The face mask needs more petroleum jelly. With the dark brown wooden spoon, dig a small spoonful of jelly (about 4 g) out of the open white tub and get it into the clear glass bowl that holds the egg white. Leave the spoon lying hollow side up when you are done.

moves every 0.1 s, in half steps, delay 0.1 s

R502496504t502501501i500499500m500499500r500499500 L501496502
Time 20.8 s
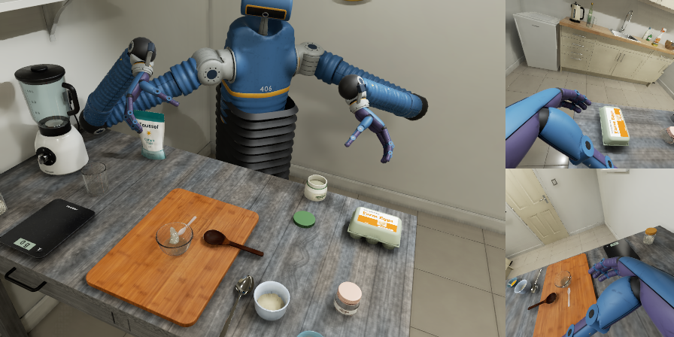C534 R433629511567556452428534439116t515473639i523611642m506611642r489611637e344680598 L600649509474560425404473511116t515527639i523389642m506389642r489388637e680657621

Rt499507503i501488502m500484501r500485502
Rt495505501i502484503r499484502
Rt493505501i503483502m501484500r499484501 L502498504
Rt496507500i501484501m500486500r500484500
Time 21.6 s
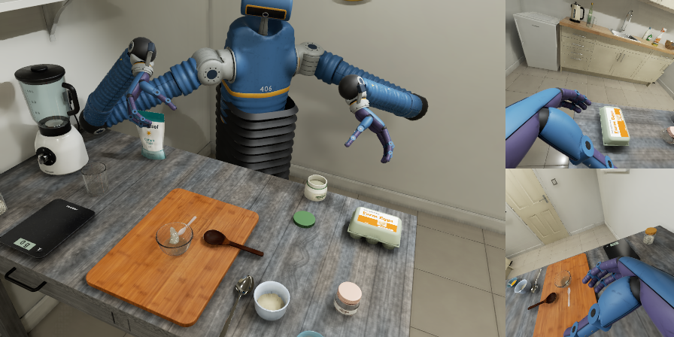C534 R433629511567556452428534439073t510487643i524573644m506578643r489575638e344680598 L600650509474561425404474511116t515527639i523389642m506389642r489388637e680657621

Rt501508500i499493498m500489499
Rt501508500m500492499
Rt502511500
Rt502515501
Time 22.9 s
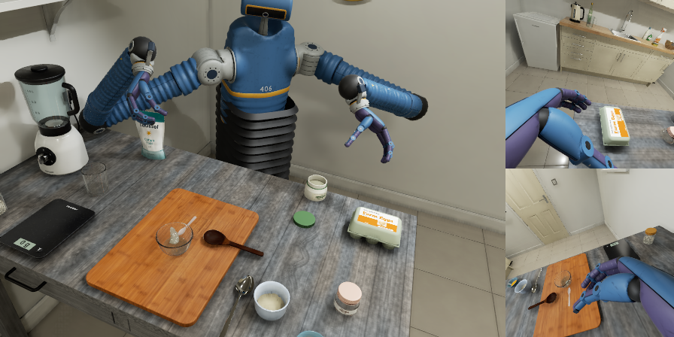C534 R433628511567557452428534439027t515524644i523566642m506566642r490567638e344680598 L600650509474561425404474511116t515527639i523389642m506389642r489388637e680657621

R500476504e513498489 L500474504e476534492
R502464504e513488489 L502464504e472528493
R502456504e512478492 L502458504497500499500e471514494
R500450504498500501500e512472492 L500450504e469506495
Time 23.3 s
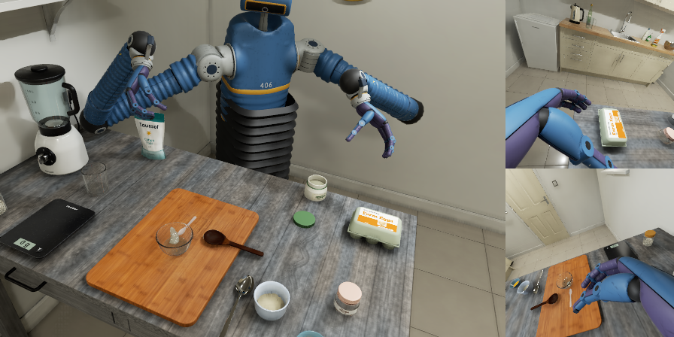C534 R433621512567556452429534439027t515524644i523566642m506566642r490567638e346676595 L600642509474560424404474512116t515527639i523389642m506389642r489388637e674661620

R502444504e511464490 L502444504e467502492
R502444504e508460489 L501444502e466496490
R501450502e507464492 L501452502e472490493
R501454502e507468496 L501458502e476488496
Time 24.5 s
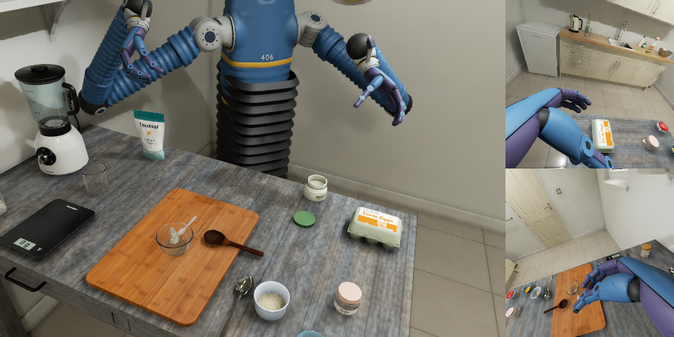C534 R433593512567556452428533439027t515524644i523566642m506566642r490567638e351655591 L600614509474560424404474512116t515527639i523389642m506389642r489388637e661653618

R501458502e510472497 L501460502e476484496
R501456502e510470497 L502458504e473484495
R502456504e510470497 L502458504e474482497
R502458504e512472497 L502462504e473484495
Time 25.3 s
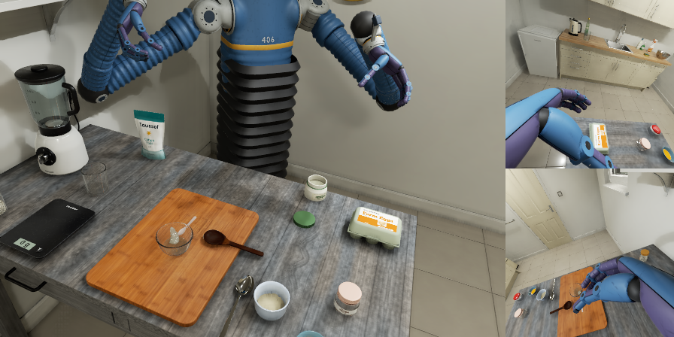C534 R433576511568556453429534439027t515524644i523566642m506566642r490567638e355639588 L600597509474560425404473512116t515527639i523389642m506389642r489388637e649645617

R502468504e520486499 L502470504e458498496
R502478504e519498497 L502480504e455512495
Re515506495 Le455520491
hold
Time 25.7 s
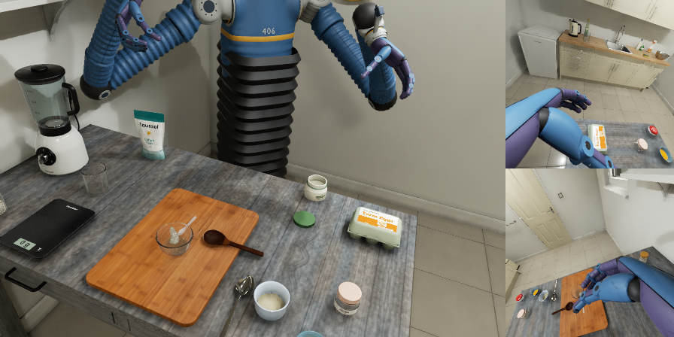C534 R433572511568556453429534439027t515524644i523566642m506566642r490567638e359637587 L600593509474560425404473512116t515527639i523389642m506389642r489388637e640647616

L501496502e485508492
hold
hold
hold
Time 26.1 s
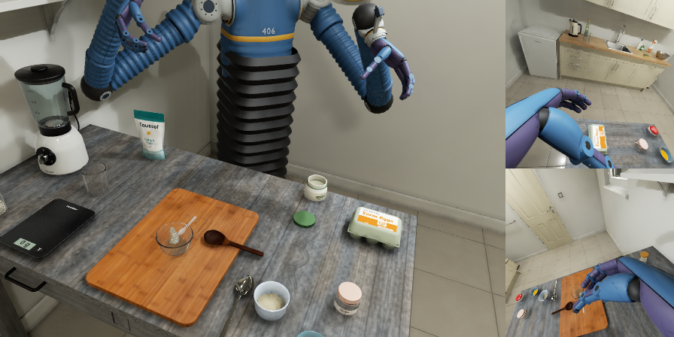C534 R433572511568556452429534439027t515524644i523566642m506566642r490567638e359637587 L600593508474560425404473512116t515527639i523389642m506389642r489388637e638648616

R503494501
R507494496496498502500
R512494488495496503500e508506494
R518494478493494504500e512506488
R524496468490492507500e514506487
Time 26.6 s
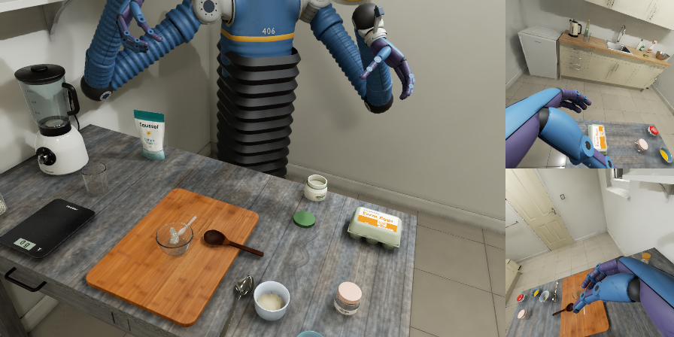C534 R434572510568556452429532437027t515524644i523566642m506566642r490567638e359637586 L599593509474560425404473512116t515527639i523389642m506389642r489388637e639648616

R532496460486490509500e514506487
R538494455485488510500e519506480
R545496447481486511500e523508475
R553496441478486515500e524508473
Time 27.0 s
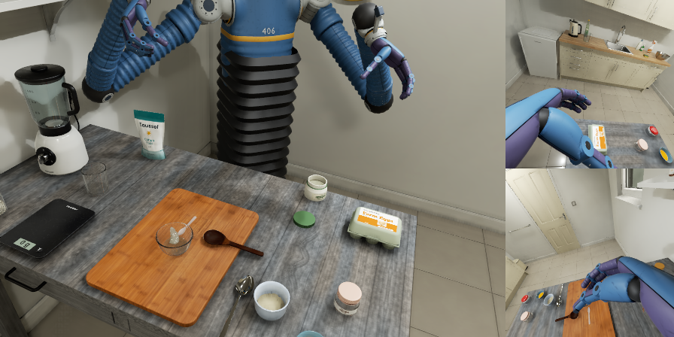C534 R440572501568556453432522430027t515524644i523566642m506566642r490567638e362637582 L599593508474560425404473512116t515527639i523389642m506389642r489388637e639648616

R560498435476484519500e528506471
R568498434473482522500e532506469
R577502429470480526500e533506466 L502496504
R584502430465480528500e534504465
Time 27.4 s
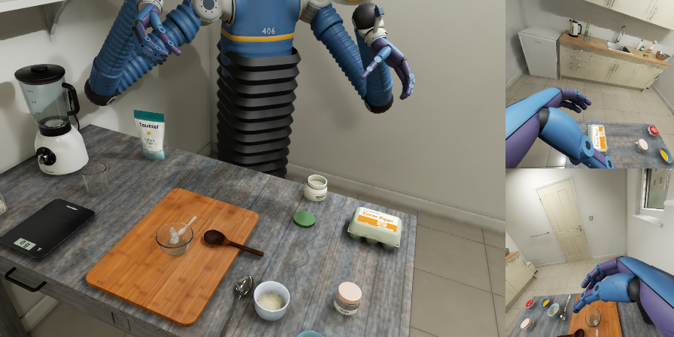C534 R455572484565558451442497419027t515524644i523566642m506566642r490567638e369637573 L599593508474560425404473512116t515527639i523389642m506389642r489388637e639648616

R591504431462480532500e536504465
R597506435462480536500e539500461
R604508440459478540500e539498461
R611510446457476543500e539496461
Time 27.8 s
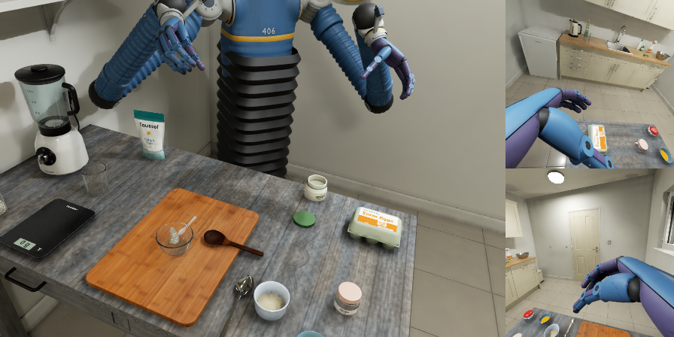C534 R471574470559561446457466416027t515524644i523566642m506566642r490567638e375636566 L600593508474560425404473512116t515527639i523389642m506389642r489388637e639648616

R617514452454476547500e539494461
R619516462450476549500e540490463
R622518472451476551500e538488464
R624522480449476551500e538486464
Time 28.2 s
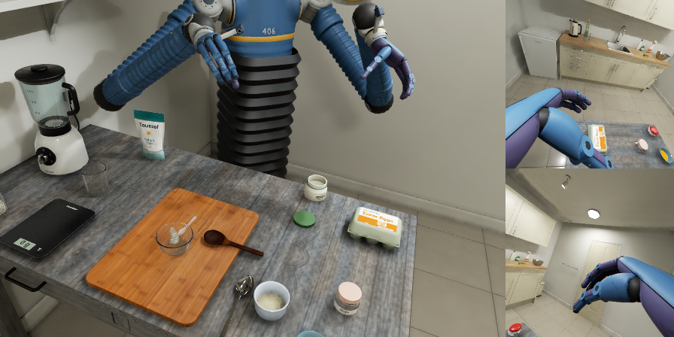C534 R495578459547560435490431428027t515524644i523566642m506566642r490567638e382633558 L600593508474560425404473512116t515527639i523389642m506389642r489388637e639648616

R623526487448476552500e536482465
R620532495448476552500e533480466
R615534504449474551500e531478467
R610540511451474551500e530480470
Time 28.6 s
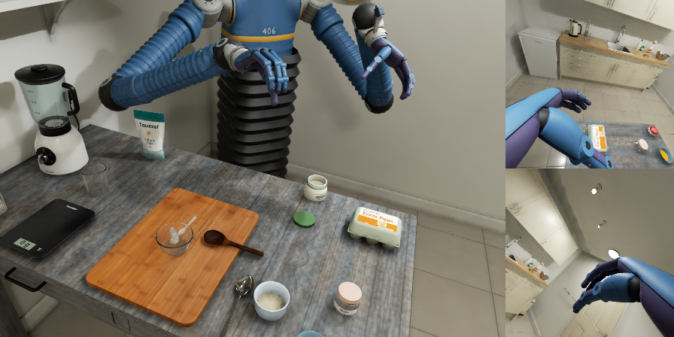C534 R520584454537550422531414460027t515524644i523566642m506566642r490567638e390628550 L600593508474560425404473512116t515527639i523389642m506389642r489388637e638648616

R604544516452476548500e531478472
R595544521453476545500e527476473
R585546523457476543500e524478477
R574548524461478539500e523480478
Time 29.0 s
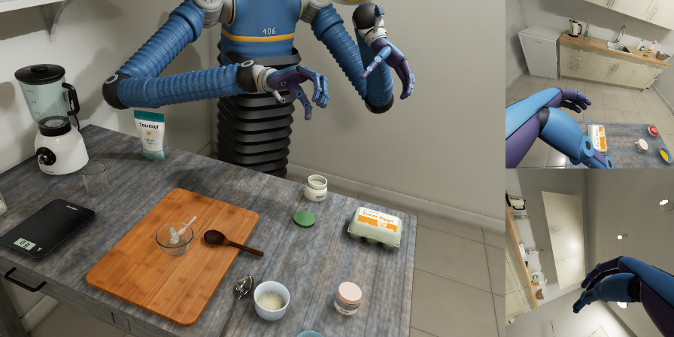C534 R542592456536533413565424498027t515524644i523566642m506566642r490567638e396623543 L600593508474560425404473512116t515527639i523389642m506389642r489388637e638648616

R563544525464480535500e520480481
R554542525468480531500e519484484
R544536521473482527500e517482485
R536532518477486522500
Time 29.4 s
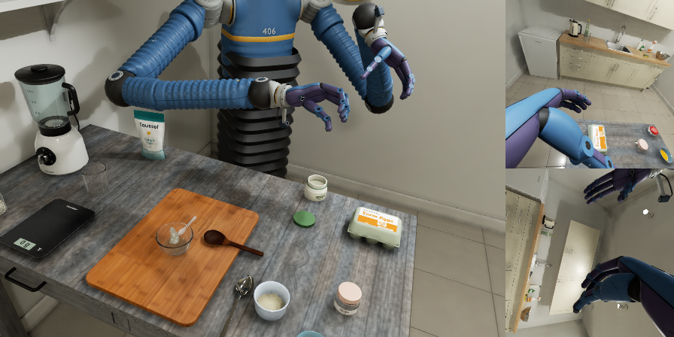C534 R557603461543517411581450530027t515524644i523566642m506566642r490567638e400618539 L600593508474560425404473512116t515527639i523389642m506389642r489388637e638648616

R528524515482490518500
R520518513488492512500
R511508508495494507500
hold
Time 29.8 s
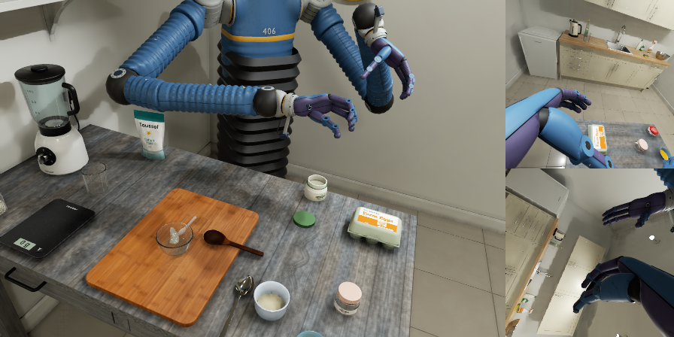C534 R562608463547512413584463540027t515524644i523566642m506566642r490567638e402616538 L600593508474560425404473512116t515527639i523389642m506389642r489388637e638648616

hold
R502496504500500500500
R503496505496500502500
R504498505491498504500
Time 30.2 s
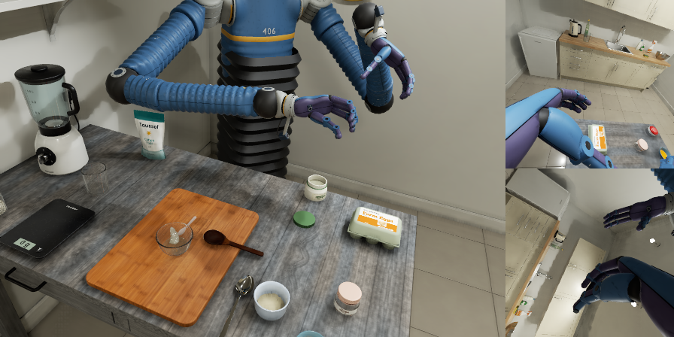C534 R563609463548512413584465541027t515524644i523566642m506566642r490567638e402616537 L600593509474560425404473512116t515527639i523389642m506389642r489388637e638648615

R509500505483496511500
R514502506474494515500
R518504509463490520500
R521510512453486527500
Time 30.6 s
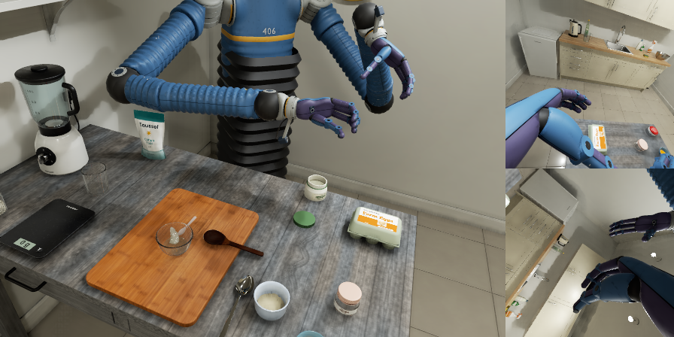C534 R565609464550503414585479549027t515524644i523566642m506566642r490567638e402615537 L600593508474560425404473512116t515527639i523389642m506389642r489388637e638648616

R524514513444484532500
R526522516438482537500
R528536520432478542500
R527542523424474546500
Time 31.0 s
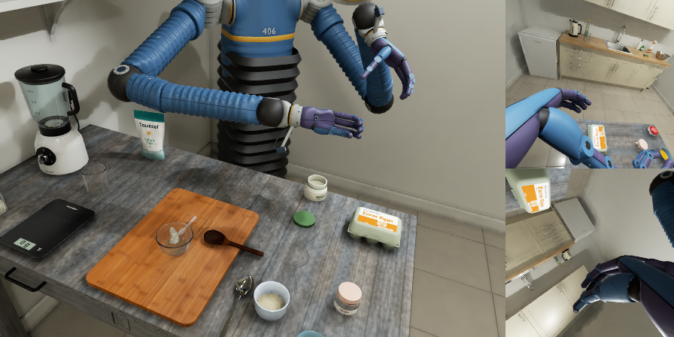C534 R571613467563481425577524559027t515524644i523566642m506566642r490567638e404612535 L600593508474560425404473512116t515527639i523389642m506389642r489388637e638648615

R524558522420470550500
R519570522415466555500e522488487
R511584519413462558500
R500596513414460560500
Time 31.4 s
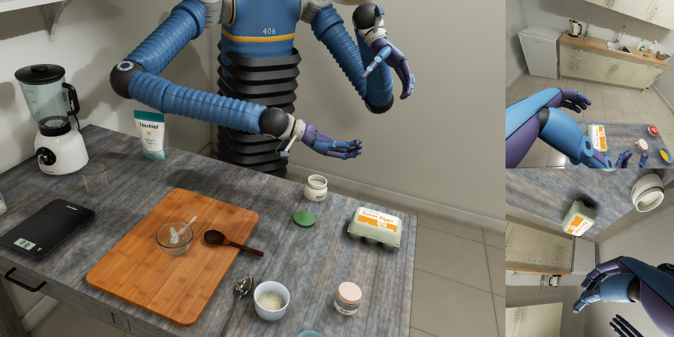C534 R576627473587472459545580540027t515524644i523566642m506566642r490567638e407608533 L600593508474560425404473512116t515527639i523389642m506389642r489388637e638648615

R485604505415456564500
R469610495417454567500e522478487
R452612483421452572500e522478487
R436610473427450574500e524478486
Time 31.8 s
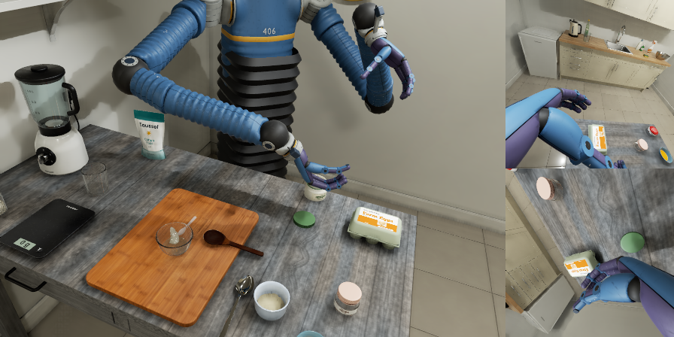C534 R572653475600505501495599486027t515524644i523566642m506566642r490567638e411604530 L600593508474560425404473512116t515527639i523389642m506389642r489388637e638648615

R423602460432450575500e524476486
R412590452438452575500e525480488
R403570443447456573500e523478489
R397554439453460572500e522480489
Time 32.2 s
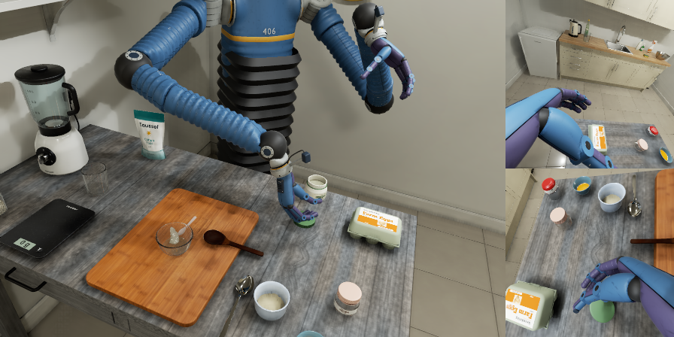C534 R553678467577561519464566434027t515524644i523566642m506566642r490567638e414599528 L600593508474560425404473512116t515527639i523389642m506389642r489388637e638648615

R397538439458464569500e522484489
R402524441467470565500e523482489
R413508445473476558500e523482489
R424500453476480552500e519490493
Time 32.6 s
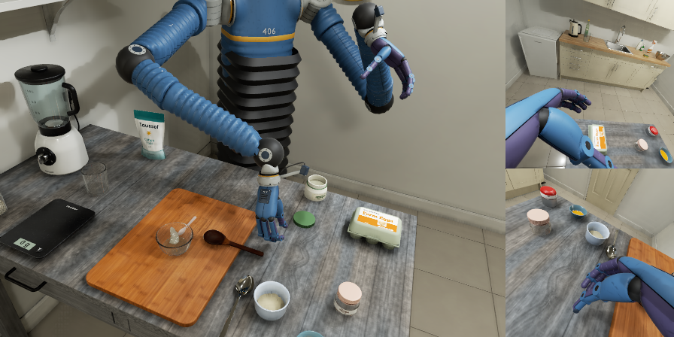C534 R528688452534593512462525411027t515524644i523566642m506566642r490567638e416593526 L600593509474560425404473512116t515527639i523389642m506389642r489388637e638648615

R436492460481484543500e517492494
R450490471487488533500e515494495
R466492481492492524500e515498495
R481490489494496514500e513500496
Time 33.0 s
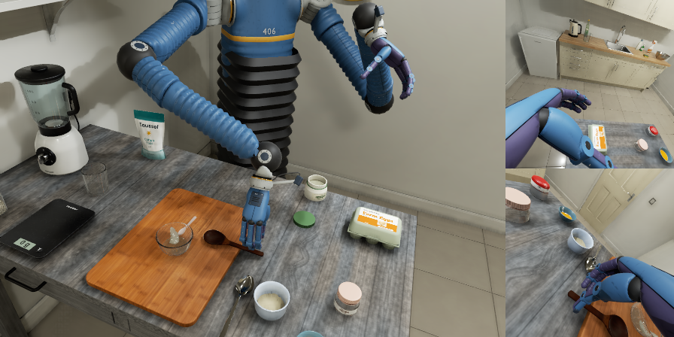C534 R513688443504600502468503405027t515524644i523566642m506566642r490567638e418591525 L600593509474560425404473512116t515527639i523389642m506389642r489388637e638648615

Re512504497
R499496503
R502498504500500500500
hold
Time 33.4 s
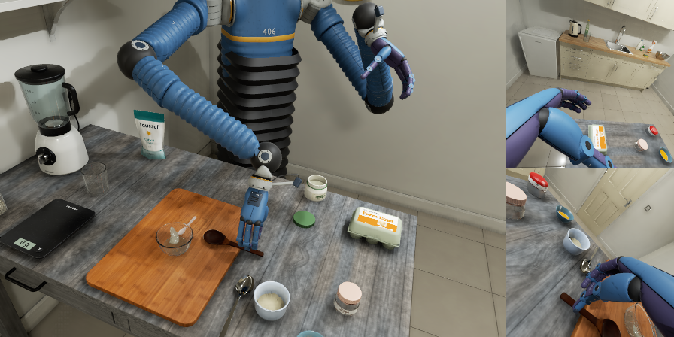C534 R512687442500600500469500405027t515524644i523566642m506566642r490567638e418590525 L600593508474560425404473512116t515527639i523389642m506389642r489388637e638648615

R502498504
R497514508
R495532512
R494540510
R496538506
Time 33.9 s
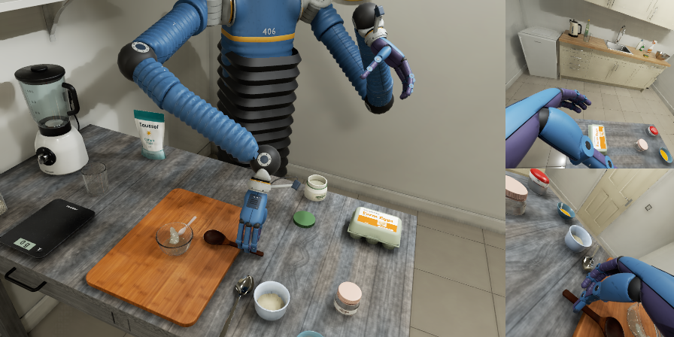C534 R511691443500600500469500405027t515524644i523566642m506566642r490567638e418592525 L600593509474560425404473512116t515527639i523389642m506389642r489388637e638648615

R499530503
R501520502
R502512504
R502508504
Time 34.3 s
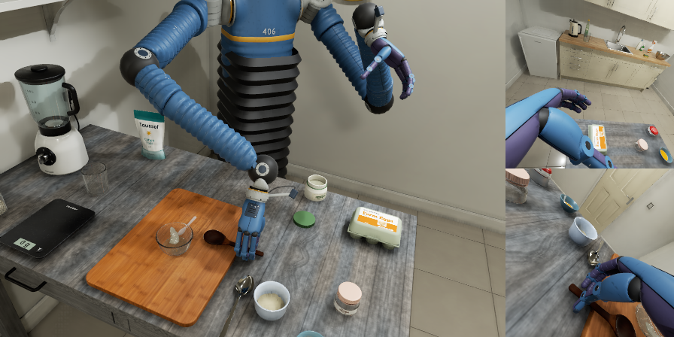C534 R510699443500600500469500405027t515524644i523566642m506566642r490567638e419595525 L600593508474560425404473512116t515527639i523389642m506389642r489388637e638648615

R502502504
hold
Rt499499500
R501498502t499498500
hold
Rt499498500
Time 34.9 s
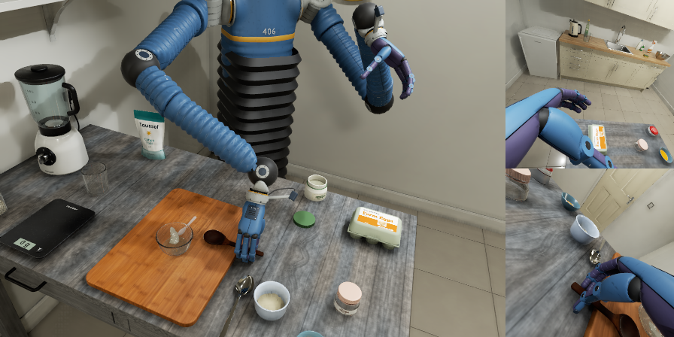C534 R511700443500600500469500405028t514523644i523566642m506566642r490567638e420596525 L600593508474560425404473512116t515527639i523389642m506389642r489388637e638648615

hold
R501500502t500498500
R501502502t501499500
Rt501501500
R500502504t502502500
Rt502503500i501499501
Rt503502500
R501500502t502502500
R501498502
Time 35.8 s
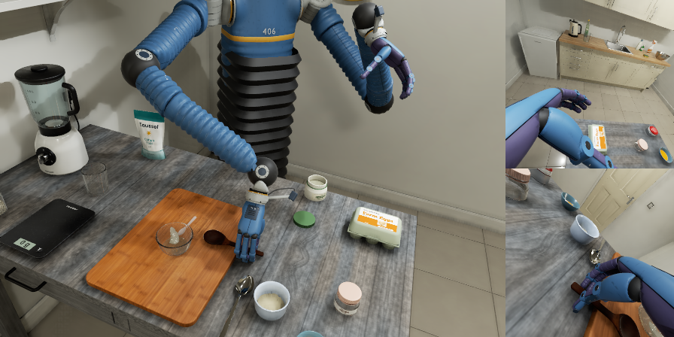C534 R510700443500600500469500405026t516524644i524565643m506566642r490567638e420596525 L599593509474560425404473512116t515527639i523389642m506389642r489388637e638648615

R501496502t499500500
R500494500t498499500i499500499
R501492497
Rt498499500i500501500
R500494500t499499500
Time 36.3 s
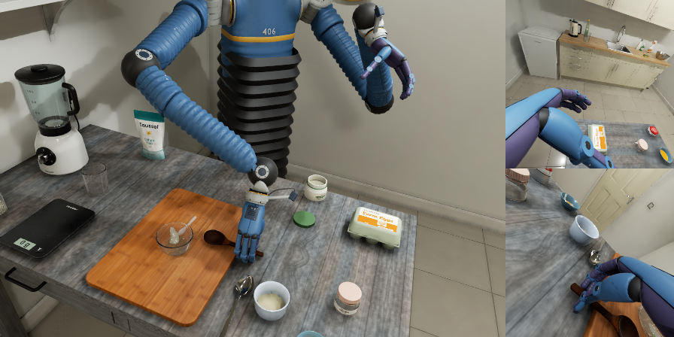C534 R510700442500600500469500405027t514523644i523565642m506566642r490567638e420596525 L600593508474560425404473512116t515527639i523389642m506389642r489388637e638648615

hold
Rt501500500
R501496502
hold
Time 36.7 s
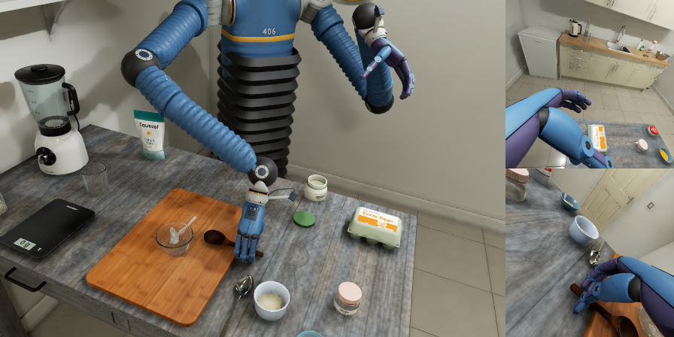C534 R510700442500600500469500405028t515523644i523566643m506566642r490567638e420596525 L600593508474560425404473512116t515527639i523389642m506389642r489388637e638648615

Ri502495501m500496501
Ri501491497m500491496
Ri500491497m499491496
Ri498491497m499492496
